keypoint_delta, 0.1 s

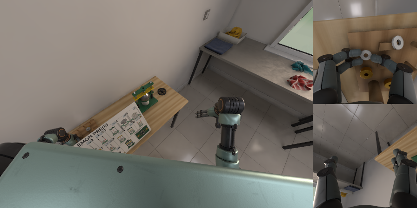R 329 580 278, 15 96 26, -98 12 13, 126, tips 0 -75 146, 12 74 147, -12 74 147. L -578 832 170, 0 100 0, -58 0 81, 17, tips 0 21 130, 12 -15 131, -12 -11 131. Base. Camera 843, 0 85 53, 100 0 0

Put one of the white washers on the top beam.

R500500500t500500500i500500500m500500500 L500501500509499487490499513t500495498i500504499m500501499 B500500500
